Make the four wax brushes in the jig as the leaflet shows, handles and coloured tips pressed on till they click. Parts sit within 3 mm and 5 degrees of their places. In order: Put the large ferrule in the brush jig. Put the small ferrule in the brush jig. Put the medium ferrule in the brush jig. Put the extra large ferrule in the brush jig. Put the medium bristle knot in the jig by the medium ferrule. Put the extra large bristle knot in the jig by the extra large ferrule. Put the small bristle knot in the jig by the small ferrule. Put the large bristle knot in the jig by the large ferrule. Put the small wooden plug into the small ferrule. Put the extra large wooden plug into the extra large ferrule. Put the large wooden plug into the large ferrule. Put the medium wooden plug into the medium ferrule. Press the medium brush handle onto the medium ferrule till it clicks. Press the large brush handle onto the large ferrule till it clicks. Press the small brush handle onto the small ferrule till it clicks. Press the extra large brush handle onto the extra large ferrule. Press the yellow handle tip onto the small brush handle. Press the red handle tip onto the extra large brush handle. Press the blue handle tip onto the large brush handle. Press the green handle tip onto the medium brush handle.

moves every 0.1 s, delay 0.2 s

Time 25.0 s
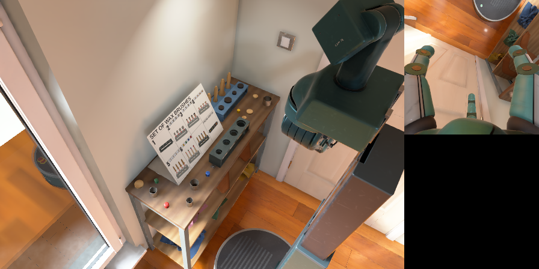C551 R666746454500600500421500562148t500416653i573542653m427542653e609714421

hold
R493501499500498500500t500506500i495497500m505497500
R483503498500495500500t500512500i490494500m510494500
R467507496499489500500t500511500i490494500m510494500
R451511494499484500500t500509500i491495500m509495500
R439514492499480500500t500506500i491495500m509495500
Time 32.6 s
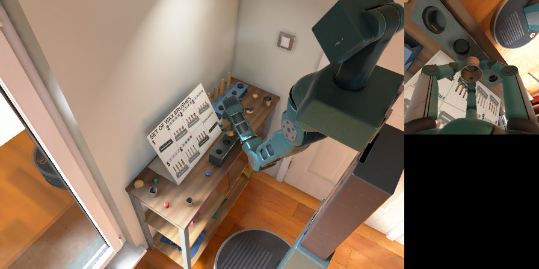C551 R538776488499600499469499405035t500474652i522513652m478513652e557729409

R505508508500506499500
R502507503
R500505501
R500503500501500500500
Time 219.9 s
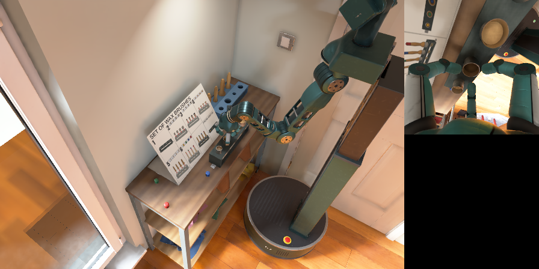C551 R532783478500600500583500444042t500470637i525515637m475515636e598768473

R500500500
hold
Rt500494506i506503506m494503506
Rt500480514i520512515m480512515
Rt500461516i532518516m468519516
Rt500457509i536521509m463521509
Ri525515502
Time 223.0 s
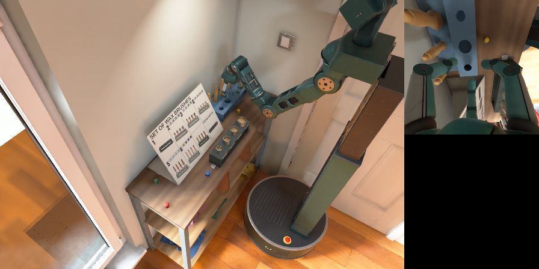C551 R538772553500600499533499406046t500464652i525514653m475514653e585755508

R503495546501510500500t500501500i499500500m501499500
R503495546501510501500t500502500i497498499m503499499
R503495547501510501500t500509498i492495497m508495497
R503495546501510500500t500503500i502501500m498501500
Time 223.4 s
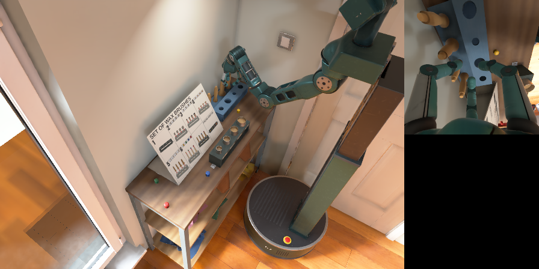C551 R540770572501600500519500402036t500470652i521512652m479512652e583748519

R502496545501511500500i504502501m496502501
R502499542501511500500
R502503532501510500500
R501506521501508500500
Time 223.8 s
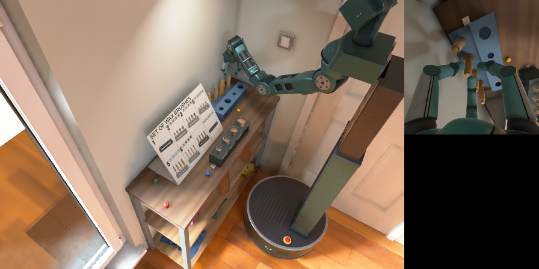C551 R541769589500600500506500400031t500475652i520512651m480512651e581740527

R500506510501505500500
hold
hold
R500500499500500500500
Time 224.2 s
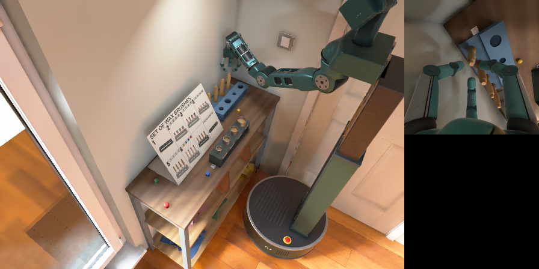C551 R542771599501600500494500400035t500474652i522513652m478513652e580733532

R500502499
R500511500
R499522500
R499534499
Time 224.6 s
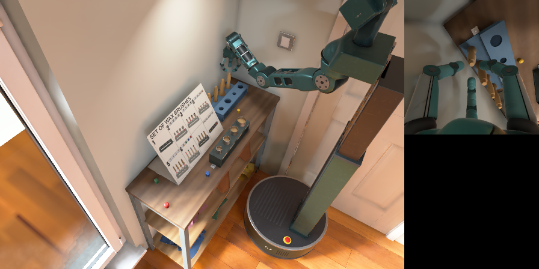C551 R542771599500600500494500400035t500474652i522513652m477513652e581734532

R499542499
R500542500
R500535501
R500526500
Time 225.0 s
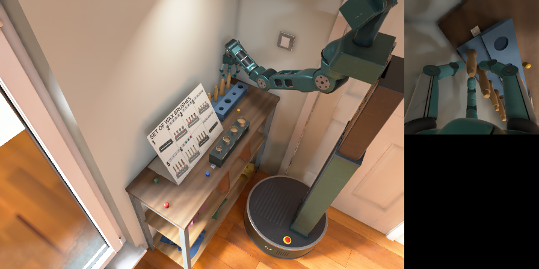C551 R542783598501600500494500400035t500474652i522513652m477513652e582736531

R500518500
R500509500500500500500
hold
hold
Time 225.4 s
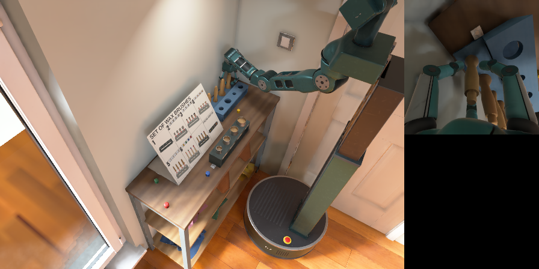C551 R542795599500600500494500400035t500474652i522513652m477513652e582738530

hold
Rt500504500i496498500m504498500
hold
Rt500504500i496498500m504498500
Rt500504500i496498500m504498500
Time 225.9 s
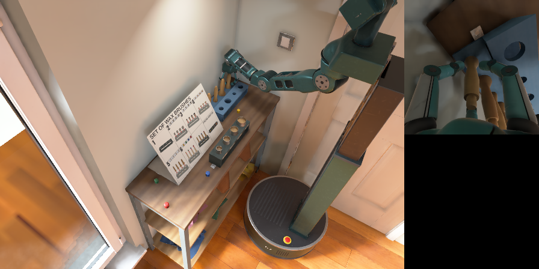C551 R542796599500600500494500400030t500477652i520512652m480512652e582738530

Rt500504500i496498500m504498500
Rt500504500i496498500m504498500
Rt500504500i496498500m504498500
Rt500504500i496498500m504498500
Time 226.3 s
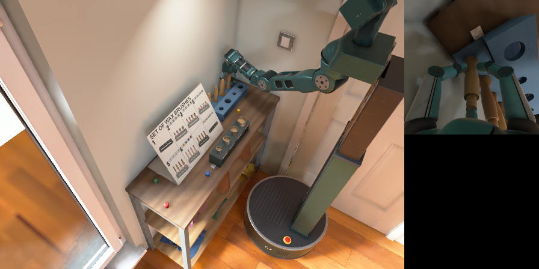C551 R542796599500600500494500400020t500482652i516509652m484509652e582738530

Rt500505498i493496497m507496497
Rt500517490i477487485m522487485
Rt500528481i465480470m535480470
Rt500531479i462478465m537478466
hold
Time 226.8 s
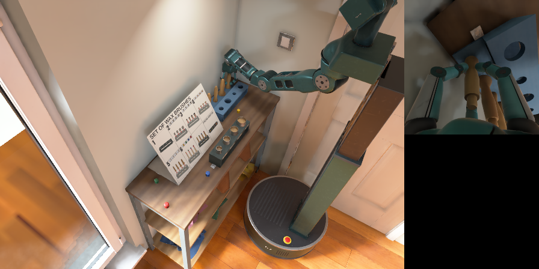C551 R542796599500600500494500400015t500485651i514508652m486508652e582738530

Rt500529480
hold
hold
R500498500
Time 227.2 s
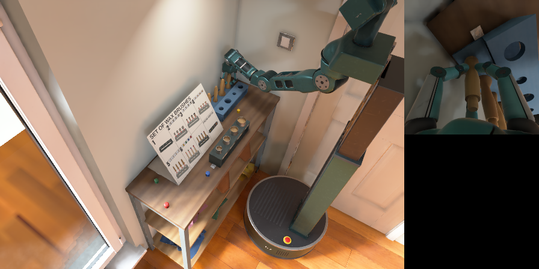C551 R542796599500600500494500400014t500486651i514508652m487508651e582738530

R500492500e500492500
R500484500e500483500
R499476500e500477500
R500472499e500477500
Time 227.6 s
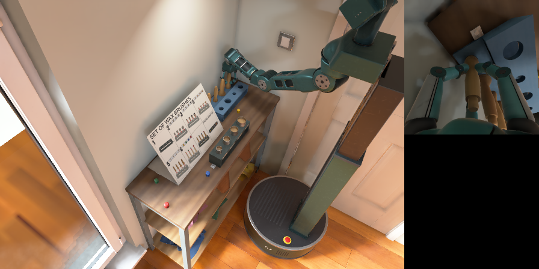C551 R542794599500600500494500400014t500486651i514508652m487508651e582737530

R500472500e500477500
R500476500e500477501
R500480500e500478501
R500480500e500478500
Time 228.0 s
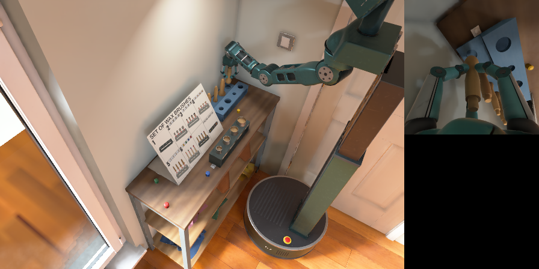C551 R542783599500600500494500400014t500486651i514508651m487508651e582728530

R500479500e500478500
R500483500e500478500
R500491500e500485500
hold
